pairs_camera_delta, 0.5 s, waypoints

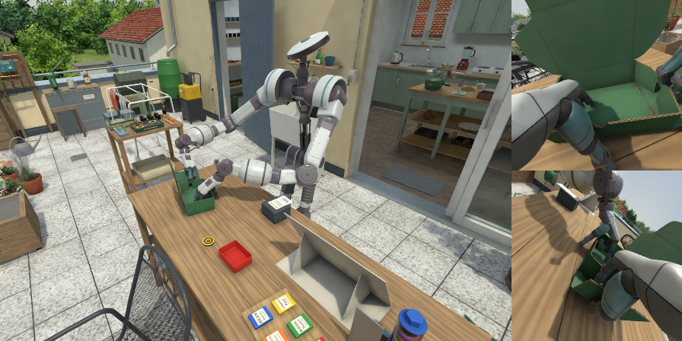R -414 57 1724, -3 94 35, 39 34 -86, 30, tips 19 34 153, 30 84 155, 6 84 154. L -296 167 1585, -12 70 70, 79 -36 50, 86, tips 21 13 152, 21 -132 152, 9 -55 93. Base. Camera 934, -2 -87 -49

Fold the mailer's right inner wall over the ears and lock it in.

R: position x=+5 y=+7 z=-3 rotation rx=+1.4 ry=-0.4 rz=-0.2 grip=-12 thumb thumb_x=+3 thumb_y=+2 thumb_z=+0 index index_x=+0 index_y=+0 index_z=+0 middle middle_x=-1 middle_y=+1 middle_z=+0 | L: position x=+5 y=+12 z=+12 rotation rx=+1.4 ry=+2.0 rz=-1.9 grip=-14 thumb thumb_x=+0 thumb_y=+0 thumb_z=+0 index index_x=+1 index_y=+1 index_z=+0 middle middle_x=+0 middle_y=+0 middle_z=+0 | base forward=+0 left=+0 turn_left=+0.0
